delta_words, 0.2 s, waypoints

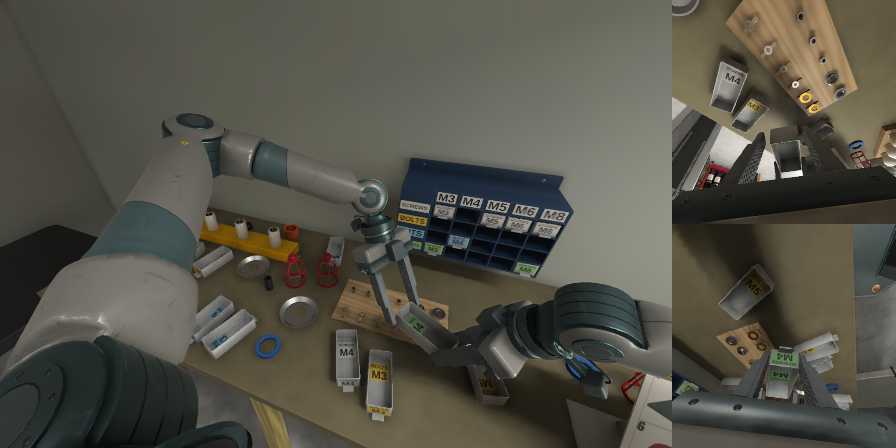R 216 490 292, -31 87 39, -78 0 -63, 51. L 144 482 381, 31 87 -39, 78 0 62, 68. Base. Head 38 34. Camera 630, 0 56 83, 100 0 0

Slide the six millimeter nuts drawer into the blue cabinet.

R right 0 tipaway 0 close 11 L left 20 up 19 away 25 tipaway 0 B500500500
